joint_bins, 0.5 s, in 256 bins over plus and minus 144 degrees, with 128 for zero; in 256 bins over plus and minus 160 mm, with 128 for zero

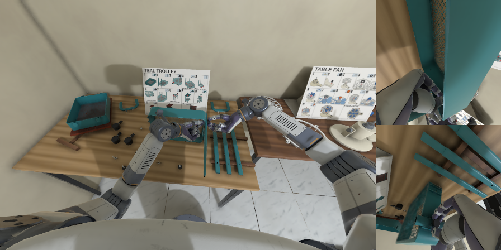R joints 55 42 -62 85 117 -69 126, 553 -70 158, 4 100 0, -28 1 -96, 14, tips 14 30 124, 24 58 125, 7 61 125, -10 43 56, -22 42 51. L joints 15 11 -26 114 38 -69 154, 540 -26 156, 52 -85 6, -11 0 99, 0, tips 18 -40 124, 17 -52 125, 7 -46 63, -10 -43 55, -22 -42 50. Torso joints 631. Base. Head 5 49. Camera 127 7 619, 65 5 -76, 8 -100 0

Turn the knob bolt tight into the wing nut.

131 118 126 105 144 105 148 0 128 128 128 128 128 128 128 128 128 128 128 128 128 128 128 128 128 128 128 128 128 128 0 128 128 128 128 128 128 128 128 128 128 128 128 128 128 128 128 128 128 128 128 128
